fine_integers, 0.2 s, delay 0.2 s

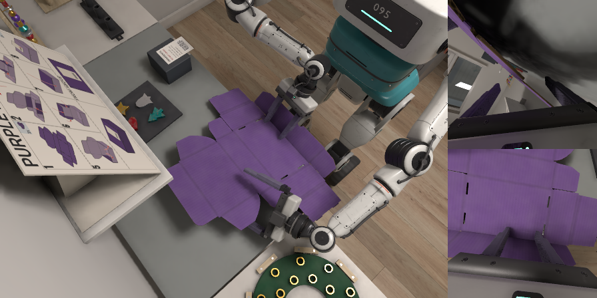R 417 -40 813, 44 -3 -90, -7 -100 -1, 69. L 673 67 872, 24 -94 -24, 73 34 -59, 124. Base. Camera 880 244 1767, -26 -32 -91, -76 64 0
41750,-4006,81276,30475,-1136,7121,6920,67263,6733,87191,6698,19367,-13370,12407,0,0,0

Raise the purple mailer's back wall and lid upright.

41770,-4034,81060,30411,-1104,7050,6909,67419,6910,87069,6649,19444,-13239,12407,12,-5,1
